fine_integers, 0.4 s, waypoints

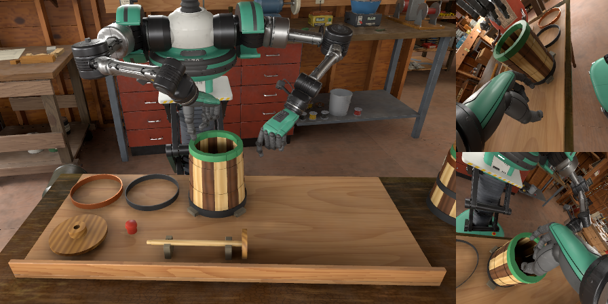R 473 5 1014, -7 7 -100, -79 60 10, 33, tips 15 11 125, 21 83 126, 5 36 105, -9 34 64, -20 35 59. L 419 219 895, 0 0 -100, -42 91 0, 30, tips 15 -11 125, 21 -82 125, 5 -29 85, -10 -35 64, -20 -35 58. Base. Camera 1305 -15 1440, -85 9 -52, 11 99 -1
47317,509,101380,13764,-27837,-1464,3328,1451,1121,12480,2072,8335,12564,498,3564,10508,-931,3447,6382,-2010,3501,5869,41861,21883,89524,6755,-30670,50,2969,1499,-1072,12461,2138,-8222,12538,542,-2860,8519,-967,-3498,6427,-2011,-3520,5835,0,0,0

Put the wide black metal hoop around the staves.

45733,279,103099,8680,-28726,-1763,3009,1460,1116,12481,2077,8328,12567,502,2746,9236,-971,3406,6327,-1943,3467,5929,40916,18321,98630,9106,-29814,779,3040,1494,-1084,12462,2134,-8243,12539,543,-3052,7910,-989,-3486,6347,-1920,-3531,5898,-2,-4,-1
